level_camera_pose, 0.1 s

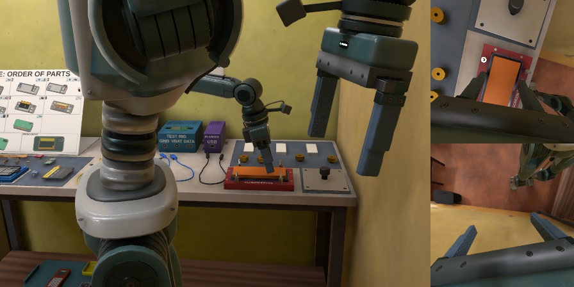R 136 162 456, -17 98 -2, -21 -2 98, 110. L 136 445 1106, 27 96 -2, -9 0 -100, 66. Base. Camera 500, -1 33 94, 100 3 0
R534541364483598498479498598110 L534611526527596498491500400066 B500500500

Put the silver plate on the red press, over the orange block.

L539608526530595503510500400044
